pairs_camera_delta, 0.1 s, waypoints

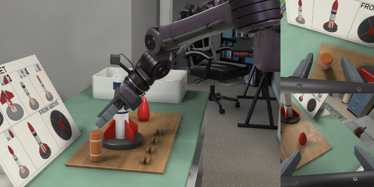R 109 -193 1614, -73 61 -31, -64 -47 60, 110. L -104 68 1108, -69 70 16, -1 -24 97, 57. Camera 459, 0 -97 -24

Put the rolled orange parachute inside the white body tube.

R: position x=+0 y=+0 z=+0 rotation rx=+0.1 ry=-0.1 rz=+0.0 | L: position x=-1 y=+0 z=+1 rotation rx=+0.0 ry=+0.1 rz=-0.1
